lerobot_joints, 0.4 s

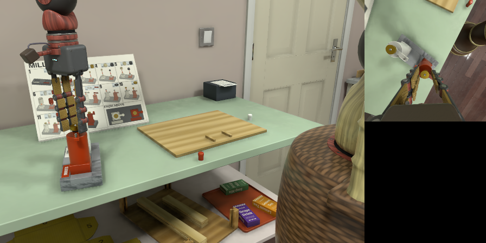R joints -40 23 29 74 0 54 110, 529 419 1014, 0 -1 -100, -94 -35 0, 35. Torso joints 265. Camera -176 615 1253, 77 -55 -33, -59 -81 -2
{"j1.pos": -40.1, "j2.pos": 22.7, "j3.pos": 29.5, "j4.pos": 74.1, "j5.pos": -0.4, "j6.pos": 53.8, "j7.pos": 109.8, "grip.pos": 27, "t1.pos": 265.0}

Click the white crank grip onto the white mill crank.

{"j1.pos": -36.2, "j2.pos": 16.8, "j3.pos": 29.9, "j4.pos": 78.7, "j5.pos": -0.3, "j6.pos": 54.3, "j7.pos": 102.9, "grip.pos": 27, "t1.pos": 265.1}
